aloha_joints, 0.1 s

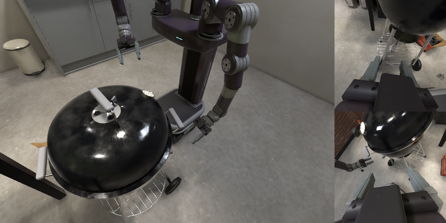R joints 13 28 46 113 -72 -55 15, 371 -82 792, 35 71 -61, 71 -62 -32, 94. L joints 69 86 61 34 -79 -55 0, 328 387 507, 80 -15 -58, -18 -98 1, 58. Torso joints 626. Camera 753 616 1240, -47 -47 -75, -74 67 4
[1.208, 1.505, 1.057, 0.592, -1.385, -0.961, -0.004, 0.61, 0.226, 0.485, 0.799, 1.980, -1.249, -0.955, 0.265, 1.00, 0.626]

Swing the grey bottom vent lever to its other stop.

[1.207, 1.488, 1.064, 0.607, -1.381, -0.962, -0.008, 0.61, 0.226, 0.468, 0.810, 1.975, -1.257, -0.950, 0.279, 1.00, 0.617]
